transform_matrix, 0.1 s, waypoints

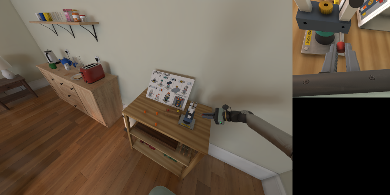R 660 60 909, 10 83 -54, 97 3 24, 13. Base. Camera 7 193 1486, 67 39 -63, 51 -86 0
matrix: -0.219 0.970 0.105 0.660 0.551 0.034 0.834 0.060 0.805 0.240 -0.542 0.909; gripper: 0.013
base: 0.000 0.000 0.000

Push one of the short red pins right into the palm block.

matrix: -0.189 0.976 0.108 0.665 0.535 0.010 0.845 0.066 0.823 0.217 -0.524 0.898; gripper: 0.000
